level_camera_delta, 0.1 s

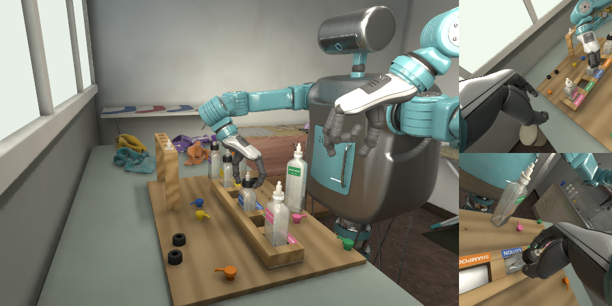R 57 313 781, 0 100 -1, 87 -1 -49, 42, tips 15 19 124, 24 75 125, 6 75 125. L 212 135 496, -1 98 21, 100 0 3, 25, tips 15 -19 124, 15 -74 125, 7 -44 74. Base. Camera 447, 0 28 96, 100 -2 0

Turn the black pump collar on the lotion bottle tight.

R500500500501501500499t500501500i500499500m500500500 L500500500500500500499t500500500i500500500m500500499 B500500500
